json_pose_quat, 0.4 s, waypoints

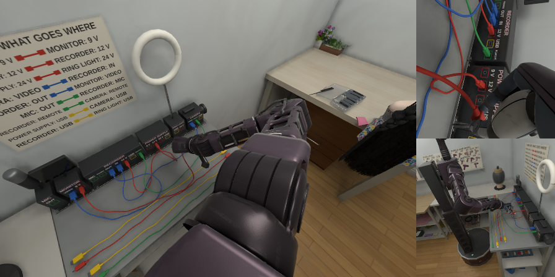R 398 -361 110, 42 -50 -76, 78 62 2, 2, tips 12 28 105, 13 49 106, 6 37 54, -8 36 48, -18 35 44. Base. Head -59 52. Camera 88 -68 698, 31 -53 -79, -86 -51 0
{"arm": {"position": [0.398, -0.361, 0.110], "rotation": [0.315, 0.413, 0.843, -0.141], "gripper": 0.002, "thumb": [0.012, 0.028, 0.105], "index": [0.013, 0.049, 0.106], "middle": [0.006, 0.037, 0.054], "ring": [-0.008, 0.036, 0.048], "little": [-0.018, 0.035, 0.044]}, "base": [0.000, 0.000, 0.000], "head": [-1.038, 0.908]}

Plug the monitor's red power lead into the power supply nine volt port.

{"arm": {"position": [0.453, -0.303, 0.105], "rotation": [0.328, 0.278, 0.899, -0.088], "gripper": 0.000, "thumb": [0.014, 0.042, 0.100], "index": [0.015, 0.035, 0.100], "middle": [0.006, 0.038, 0.052], "ring": [-0.008, 0.036, 0.047], "little": [-0.018, 0.035, 0.043]}}
